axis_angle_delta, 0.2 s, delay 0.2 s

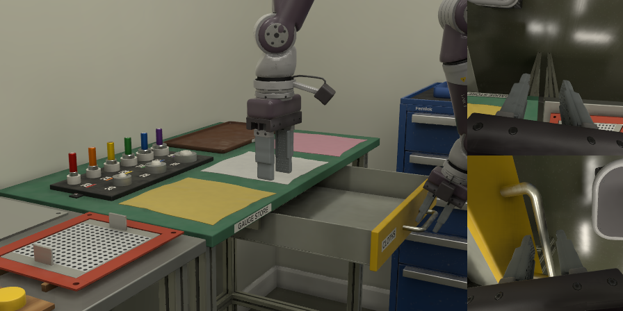R 265 -99 763, 40 0 -92, -92 -1 -40, 34. L 409 411 990, -1 -1 -100, 11 99 -1, 44. Base. Camera -58 1333 1262, 50 -84 -23, -86 -51 -1

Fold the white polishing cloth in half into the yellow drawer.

right position: -0.3 0.0 0.1; rotation: -0.14 0.15 -0.98 0.5
left position: 0.1 -0.2 -0.1; rotation: -0.13 0.15 -0.98 0.5
